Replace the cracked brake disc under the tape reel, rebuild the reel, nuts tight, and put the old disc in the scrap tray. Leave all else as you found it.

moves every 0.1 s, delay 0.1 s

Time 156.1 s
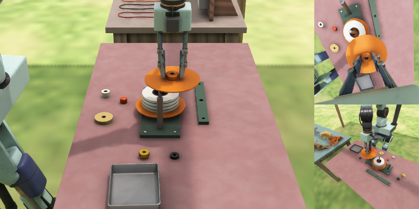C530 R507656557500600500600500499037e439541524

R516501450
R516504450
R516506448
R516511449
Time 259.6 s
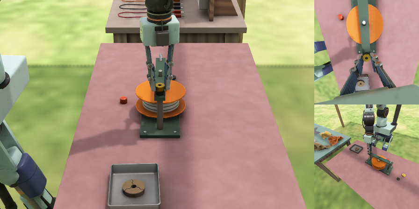C530 R497665558500600499600500509026e437539527

R501500501501553499500
R501500501501551500500
R501500501501551500500
R501500501500552500500
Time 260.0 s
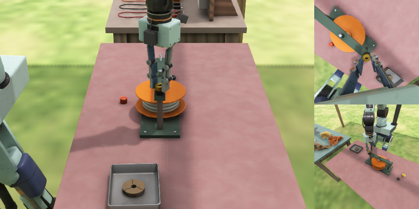C530 R497665558499600499578500437026e435538533

R501500501501553500500
R501500501501553500500
R501500501501552500500
R501500501501552500500
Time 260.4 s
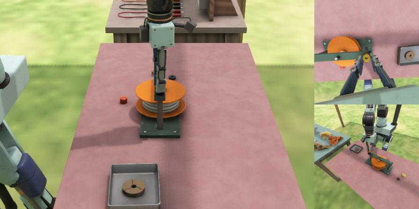C530 R497665558499600499510499401026e434538539

R501500500501551500500
R501500500501553500500
R501500500501552500500
R501500500501552499500
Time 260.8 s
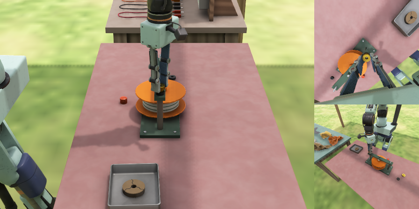C530 R497665558499600500437499422026e432538544

R501500500501552499500
R501500500501551500500
R501500500501552500500
R501500500500552500500
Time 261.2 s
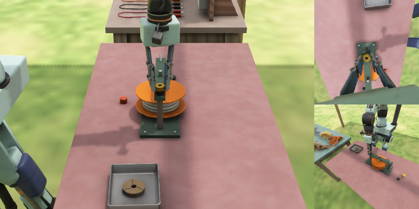C530 R497665558499600501401499489026e431538549

R501500500500552500500
R500500500500552500500
R500500500500553500500
R500500500501551500500
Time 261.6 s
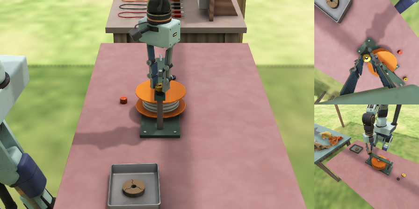C530 R497665558500600501422500563026e429539555

R500500500501544500500
R500500500501536500500
R500500500501520500500
R500500500501507500500
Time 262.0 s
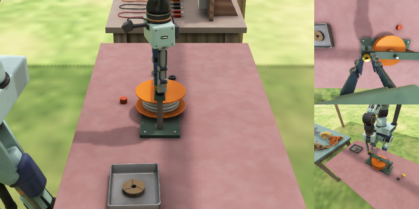C530 R497665557501600500477500597026e428540561

hold
hold
R500500500501499500510
R500500500501496500500
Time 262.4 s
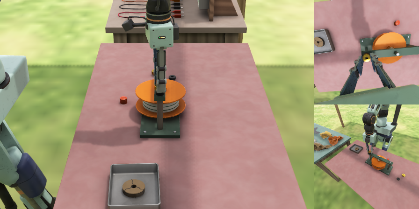C530 R497665557501600500484500599026e428540562

R500500500500482500500
R500500500500466500500
R500500500500455500500
R500500500500450500500
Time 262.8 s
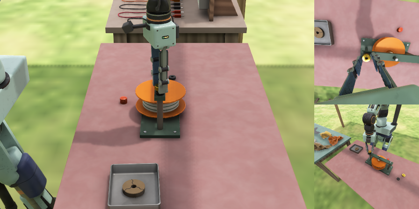C530 R497665558501600500458500591036e428540559

R500499500500449500500
R500499500500449500500
R500500500500448500500
R500500500500448499500
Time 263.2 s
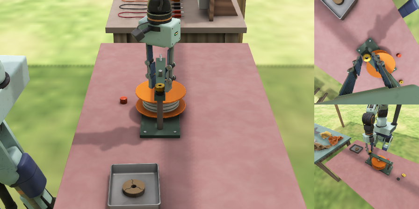C530 R497665558500600501407500537036e430538553

R500500500500449499500
R499500500500448500500
R500500500500448500500
R500500500500448500500
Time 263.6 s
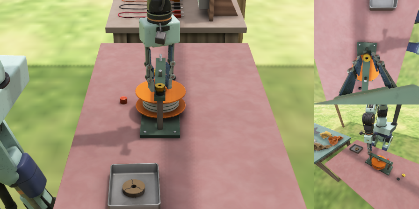C530 R497665558500600501408500460036e431538547

R500500500499449500500
R500500500499449500500e504501485
R500500500500449500500
R500500499500449500500
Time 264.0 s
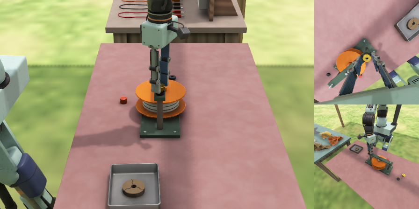C530 R497665558499600500464499407036e433538541

R500501500500447500500
R500501500500448500500
R500500500500448500500
R500499500500449500500
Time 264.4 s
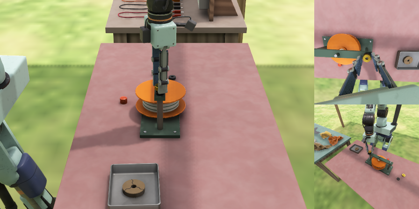C530 R497665558499600499540500408036e435538536

R500500500500447499500
R500500500500449499500
R500500500499449500500
R500501500499448500500
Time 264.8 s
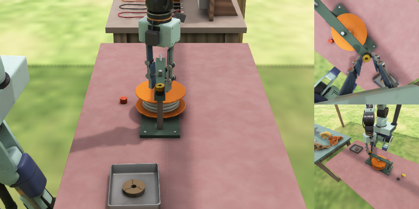C530 R497665558500600499593500463036e436539530

R500501500500448500500
R500500499500449500500
R500500500500448500500
R500500500500449500500
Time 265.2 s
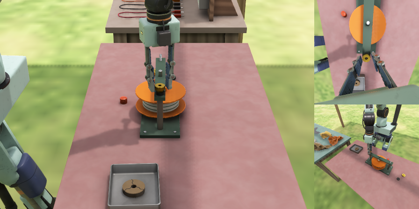C530 R498665558501600499592500540036e437540524

R500500500500449500500
R500500500500449500500
R500501500500448500500
R500500500500449500500
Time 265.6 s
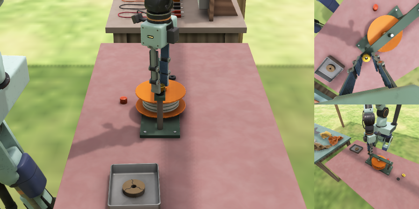C530 R498665558501600500537500593036e439543517

R500500500500455500500
R500500500500465500464
R500501500500480499500
hold
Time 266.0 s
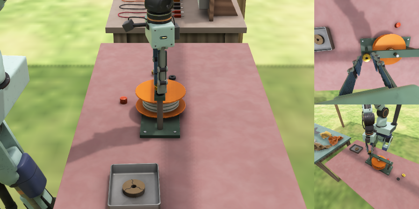C530 R498665558500600500473500596033e442546510

hold
R499500500500504501500
R499500500500518501500
R499500500500534500500
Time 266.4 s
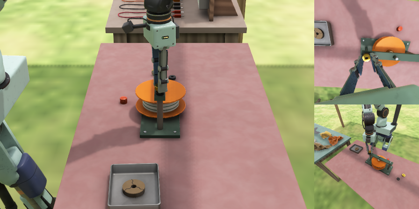C530 R498665558501600501468500595026e441546510

R499500500500545500500
R499500500500550501500
R499500500500552501500
R499500501501553500500
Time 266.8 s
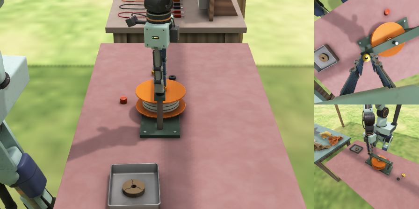C530 R498665558501600500528500596026e439543516

R500500501501552500500
R500500501501551500500
R500500501501552500500
R500500501501552500500
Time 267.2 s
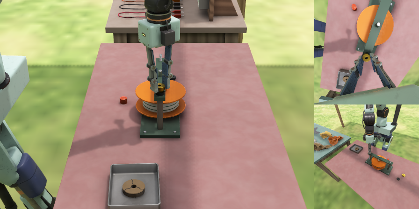C530 R497665558501600499588500548026e438540524

R500500502501553500500
R501500502501552500500
R501500502501551499500
R501500502501552499500
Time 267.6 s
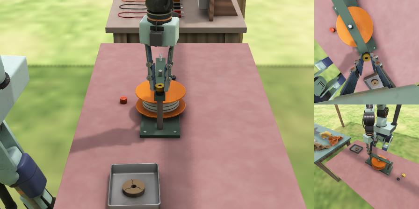C530 R497665557499600498596500471026e436539530

R501500501501553499500
R502500501501552499500
R502500501501552499500
R502500501501552499500
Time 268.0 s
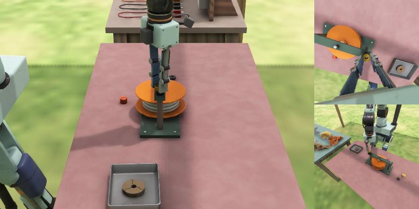C530 R497665558498600499548500412026e435538536

R502500501501551499500
R502500501501552499500
R502500500501553499500
R502500500501552499500
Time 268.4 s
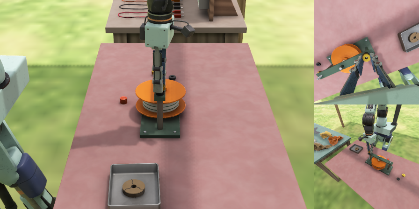C530 R497665558498600500471499404026e433538541

R502500500500552499500
R502500500500552499500
R502500499501552499500
R501500499500553499500
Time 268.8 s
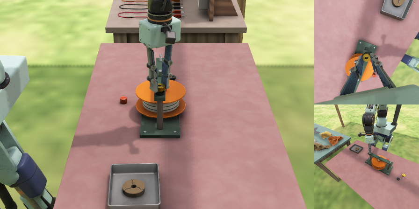C530 R497665558499600500412499452026e432538547

R501500499500552499500
R501500499500552499500
R501500499500551500500
R500500499500552500500
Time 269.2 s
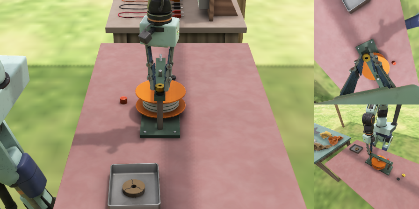C530 R497665558500600501404499528026e430539552

R500500499500551500500
R500500500500551500500
R500500500500544500500
R500500500500535500500
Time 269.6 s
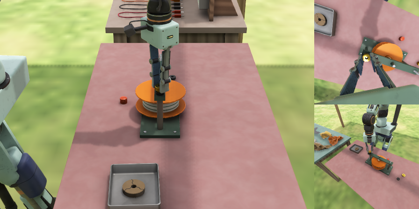C530 R498665558500600500451500587026e429540559

R499500500500520500500
hold
R499500500500501500500
hold
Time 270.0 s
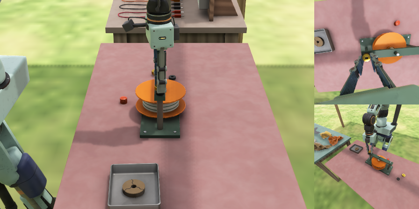C530 R498665557501600500483500599026e428541562

R499500500500500500510
hold
R500500500500496500500
R501500500500482500500
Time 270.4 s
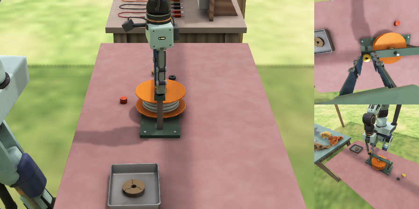C530 R497665557501600500483500599036e428540562

R501499500500466500500
R500499500500455499500
R500500500500450499500
R500500500500450500500
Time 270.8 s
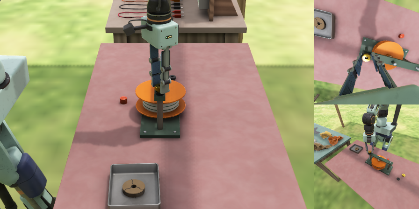C530 R497665558501600500442500581036e429539558

R500500500500448500500
R500500500500447500500
R500500500500448500500
R500500500500448499500
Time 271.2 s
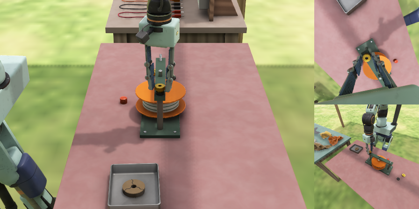C530 R497665558500600501402500517036e430538551

R500500500500448499500
R500500500499448500500
R500500500499449500500
R500500500500448500500
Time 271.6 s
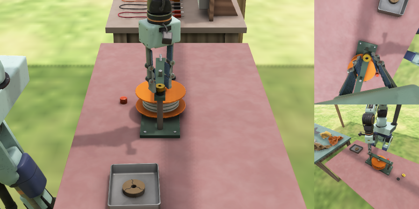C530 R497665558500600500418500443036e432538546

R500500499500448500500
R500500500500448500500
R500500500500448500500
R500500500500448500500
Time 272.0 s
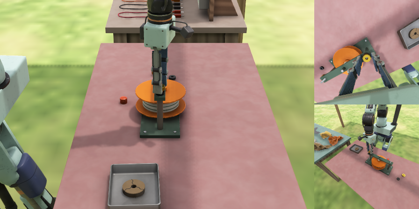C530 R497665558499600500482500402036e433538541

R500500500500448500500
R500500500500449499500e503501484
R500500500500448499500
R500500499499449500500
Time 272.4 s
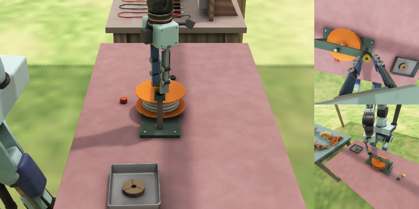C530 R497665558499600500557500418036e435538535

R500500500499448500500
R500500500500448500500
R500501500500448500500
R500501500500449500500
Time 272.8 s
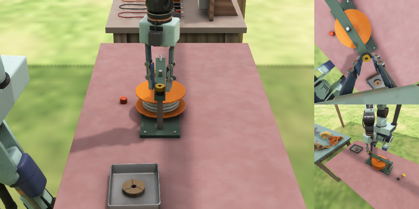C530 R497665558500600499598500482036e436539529

R500500500500448500500
R500500500500449500500
R500500500500449500500
R500500500500448499500
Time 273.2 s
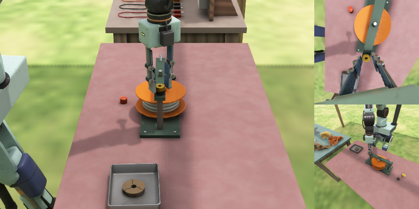C530 R497665558500600499583500556036e438541522

R500500500500448499500
R499501500500448500500
R500501500499449500500
R500500500500456500500
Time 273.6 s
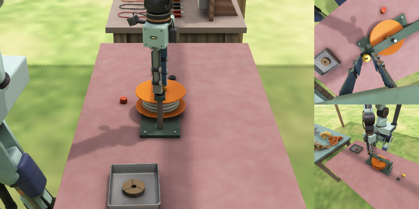C530 R497665558501600500519500598036e440544515

R500500500500465500464
R500500500500479500500
hold
R500500500
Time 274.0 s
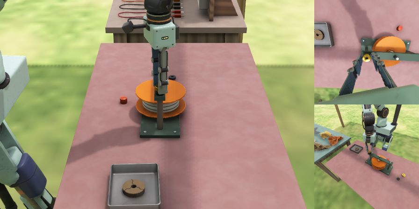C530 R497665558501600500467500594036e442546510

R500500499500503500500
R500500500500518500500
R500500501500534500500
R500500500500544500500
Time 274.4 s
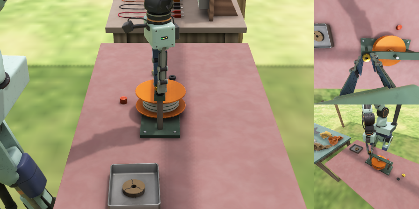C530 R497665558501600500477500597027e441546511

R500500500500549500500
R500500500500551500500
R500500500500553500500
R500500501501553500500
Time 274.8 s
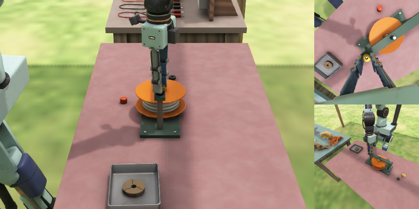C530 R497666558501600500546500589026e439542518

R500500501501552500500
R500500501501552500500
R501500501501551500500
R501500501501553500500
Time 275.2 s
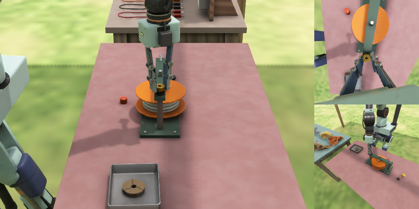C530 R497666558500600499595500531026e437540525

R501500501501554500500
R501500500500554500500
R501500500500554500500
R500500500500556500500
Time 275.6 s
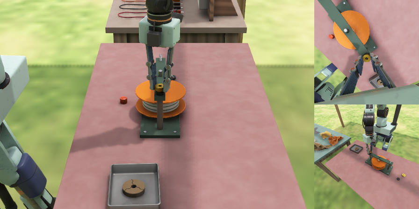C530 R497666558499600499590500457027e436539531

R500500500500555499500
R500500500500554500500
R499500500501555501500
R499500500501554501500
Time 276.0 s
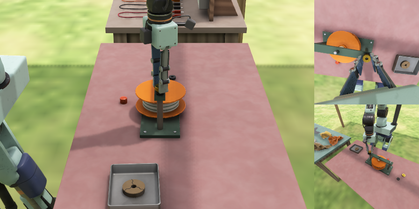C530 R498666558500600499532500405027e434538537

R499500500500554500500
R500500501500555500500
R500500501500555500500
R500501501500555500500
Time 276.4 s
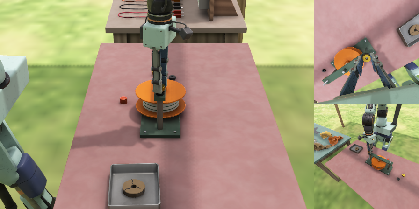C530 R497666558499600500457500410027e433538542

R500501501500556500500
R500501501501555500500
R501501501501556500500
R501501500501555500500
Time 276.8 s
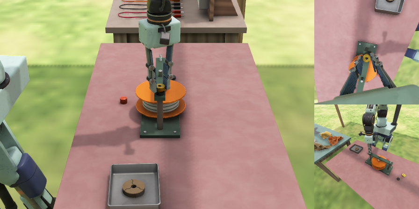C530 R497666558500600501406500467027e431538548

R501501500500554500500
R501501500500554500500
R501501500500554500500
R500501500500550500500
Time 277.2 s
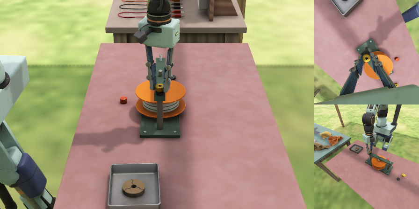C530 R497666558500600501410500543027e430539554

R500501500500546500500
R500501499500540501500
R499501499500532501500
R499501500500528500500
